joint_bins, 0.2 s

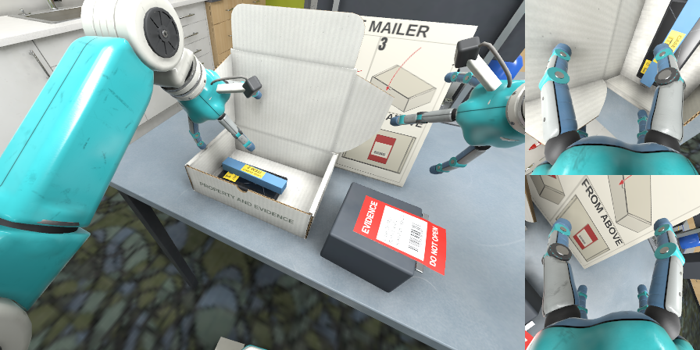R joints 23 33 -38 114 6 -71 137, 516 -194 159, 76 9 -64, 12 -99 0, 126, tips 0 -73 123, 73 0 123, 0 73 123, -73 0 123. L joints 12 -6 -6 109 -1 -83 56, 496 172 125, 58 -15 -80, -59 -75 -29, 126, tips 0 73 123, 73 0 123, 0 -73 123, -73 0 123. Torso joints 596. Base. Head 14 46. Camera 153 19 351, 68 17 -72, 24 -97 0

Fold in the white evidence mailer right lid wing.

133 121 126 122 126 127 128 255 128 128 128 128 128 128 128 128 128 128 128 128 126 128 128 123 128 134 128 255 128 128 128 128 128 128 128 128 128 128 128 128 128 128 128 128 128 128
